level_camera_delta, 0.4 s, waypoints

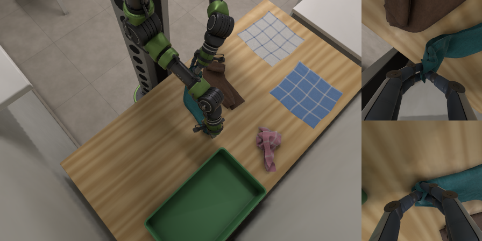R 129 949 290, -5 99 11, -40 -12 91, 0, tips 0 -3 145, 12 5 147, -12 9 145. L 68 843 549, -29 94 19, -18 14 -97, 0, tips 0 10 144, 12 -2 145, -12 -3 146. Base. Camera 1750, 1 94 33, 100 -1 0

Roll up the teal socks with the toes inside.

R500501500500500500500t500523486i500478488m500483492 L498526539488498495501t500478488i500516490m500518490 B500500500
